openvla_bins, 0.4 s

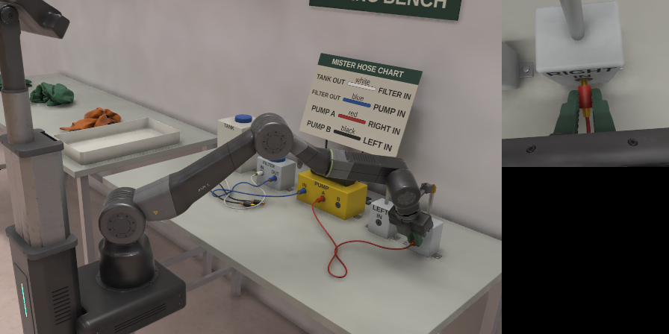R 472 211 1486, 34 69 64, 68 29 -67, 14. Base. Camera 774, 3 -93 -36

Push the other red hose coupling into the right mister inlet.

135 126 134 131 130 126 1 128 128 128
